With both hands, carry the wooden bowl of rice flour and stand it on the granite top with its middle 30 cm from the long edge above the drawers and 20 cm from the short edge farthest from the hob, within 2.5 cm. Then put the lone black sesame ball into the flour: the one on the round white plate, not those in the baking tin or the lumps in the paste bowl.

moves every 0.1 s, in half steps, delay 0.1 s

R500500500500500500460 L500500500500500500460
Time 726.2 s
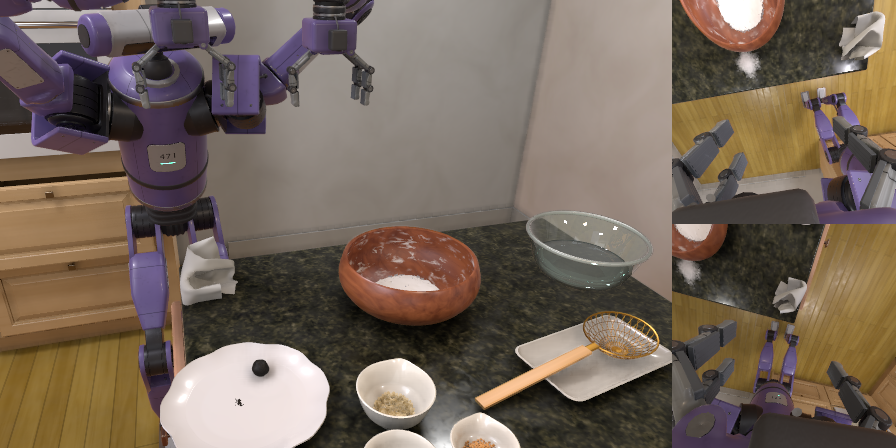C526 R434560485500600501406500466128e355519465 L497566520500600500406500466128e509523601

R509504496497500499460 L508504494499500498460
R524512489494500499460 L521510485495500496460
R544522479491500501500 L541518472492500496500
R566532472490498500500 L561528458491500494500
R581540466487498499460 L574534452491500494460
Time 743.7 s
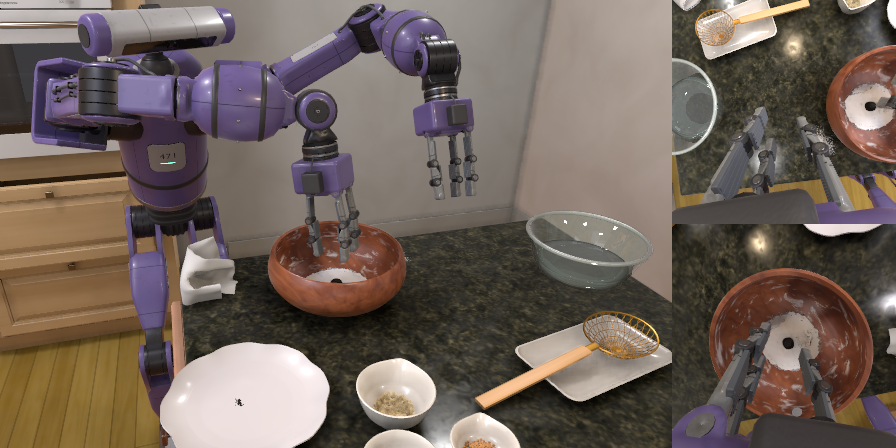C526 R501619463514598485407518533050e408551467 L558598486514591462406500466040e522536589

R450426498
R440438498500500500500
R448456499
R463470499
R482486498
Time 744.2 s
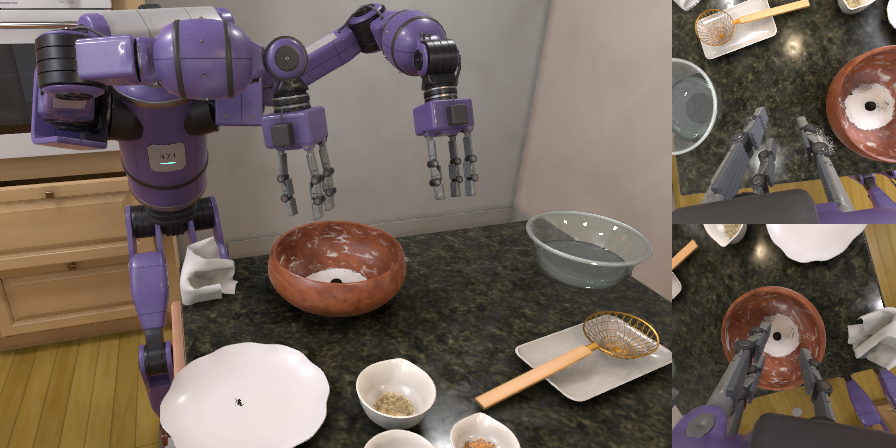C526 R488597463514598484407519533050e395540463 L557598486514591462406500466040e522536589

R494496499
hold
hold
R500500500
hold
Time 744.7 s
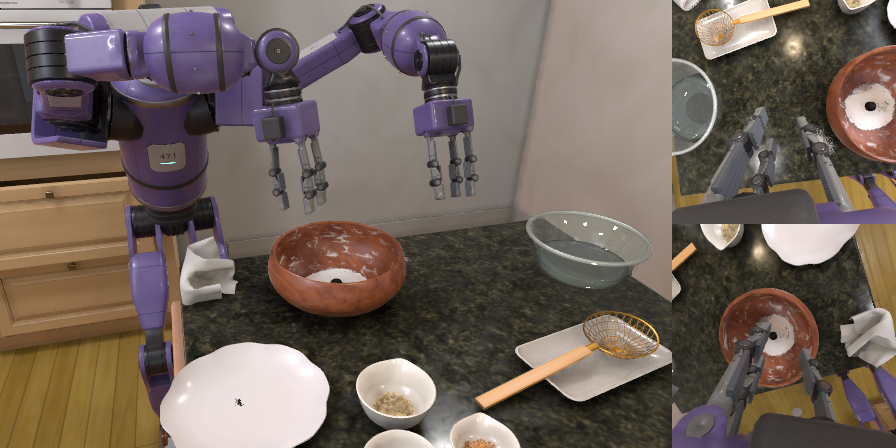C526 R485596463514598485407518533050e393539463 L558598486514591462406500466040e522536589

hold
hold
hold
hold
hold
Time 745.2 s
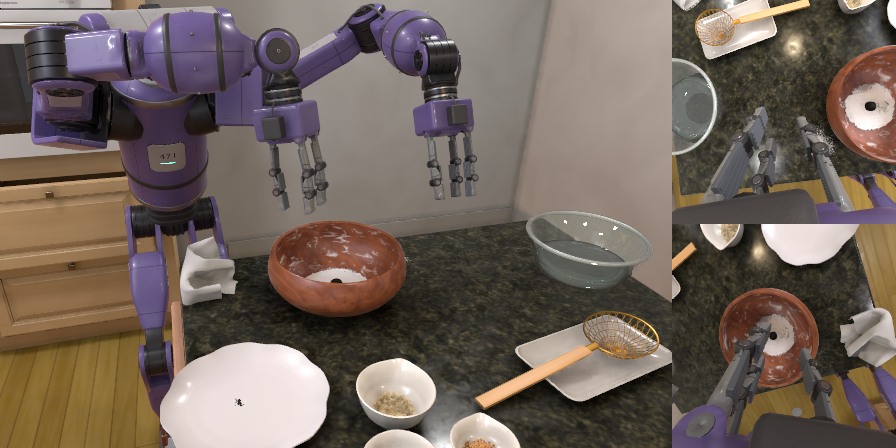C526 R485596463514598485407518533050e393539463 L558598486514591462406500466040e522536589

done
